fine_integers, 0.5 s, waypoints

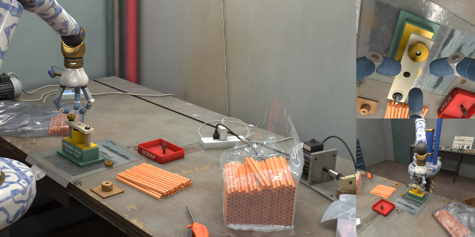R 486 232 147, 0 0 -100, 99 -16 0, 37, tips 0 -27 133, 23 13 133, -23 13 132. Base. Camera -387 -1312 718, 61 72 -32, 77 -64 2
48608,23249,14674,-23886,-20356,52,3664,0,-2675,13287,2278,1288,13282,-2254,1304,13242,0,0,0

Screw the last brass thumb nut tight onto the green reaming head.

50289,15552,15088,-10160,-29657,38,3660,0,-2665,13287,2258,1289,13290,-2276,1327,13257,-2,-1,-3
